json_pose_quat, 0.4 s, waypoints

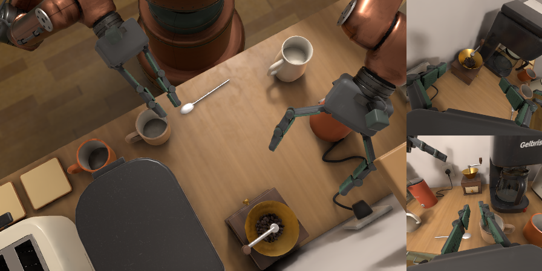R 585 153 147, 54 75 -38, 83 -54 12, 27. L 660 457 229, 73 -26 -63, -29 -96 5, 138. Camera 808 305 965, -21 -7 -98, -27 96 -1
{"right": {"position": [0.585, 0.153, 0.147], "rotation": [0.221, -0.715, -0.424, -0.510], "gripper": 0.027}, "left": {"position": [0.660, 0.457, 0.229], "rotation": [0.085, 0.895, -0.122, 0.420], "gripper": 0.138}}

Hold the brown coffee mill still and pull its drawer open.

{"right": {"position": [0.667, 0.299, 0.096], "rotation": [0.191, -0.806, -0.381, -0.410]}, "left": {"position": [0.716, 0.450, 0.187], "rotation": [0.057, 0.898, -0.116, 0.421]}}
